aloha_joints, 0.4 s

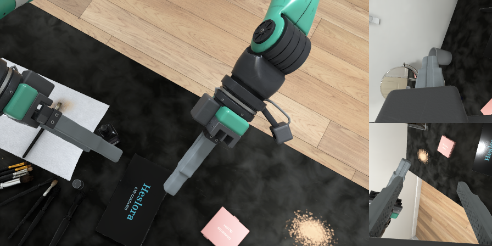R joints 33 35 81 -129 106 21, 461 -288 314, 43 61 -67, -39 -54 -74, 80. L joints -30 35 57 35 -31 -102, 526 -191 287, 61 -70 -38, -57 -4 -82, 0. Torso joints 455. Base. Camera 587 -188 849, -25 5 -97, 17 99 1
[-0.527, 0.615, 1.001, 0.617, -0.541, -1.772, 0.00, 0.585, 0.615, 1.417, -2.257, 1.850, 0.373, 1.00, 0.455, 0.000, 0.000, 0.000]

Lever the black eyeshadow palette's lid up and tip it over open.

[-0.527, 0.615, 0.999, 0.618, -0.540, -1.774, 0.00, 0.585, 0.612, 1.420, -2.257, 1.851, 0.373, 1.00, 0.412, 0.000, 0.000, 0.000]
